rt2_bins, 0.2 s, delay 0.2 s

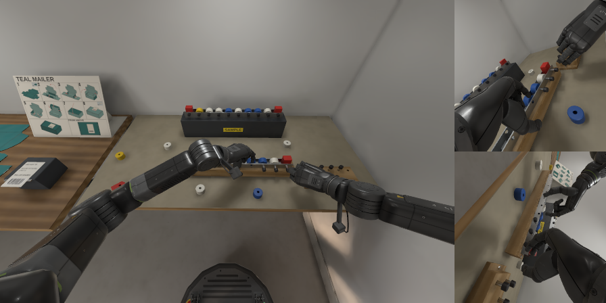R 441 -281 88, 75 -26 -60, 31 95 -3, 27, tips 15 26 124, 24 68 125, 6 68 125, -10 40 66, -22 39 60. L 470 -76 93, 9 -31 -95, -68 68 -28, 35, tips 15 -12 125, 15 -81 125, 7 -43 74, -10 -40 66, -22 -39 60. Base. Head 0 45. Camera 91 -2 586, 68 0 -73, 0 -100 0

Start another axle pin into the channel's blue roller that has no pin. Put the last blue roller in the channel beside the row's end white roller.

0 134 103 131 146 154 106 183 128 128 128 128 128 128 128 128 128 128 128 128 128 128 128 119 123 122 109 155 148 160 128 128 128 128 128 128 128 128 128 128 128 128 128 128 128 128 128 128 128 128
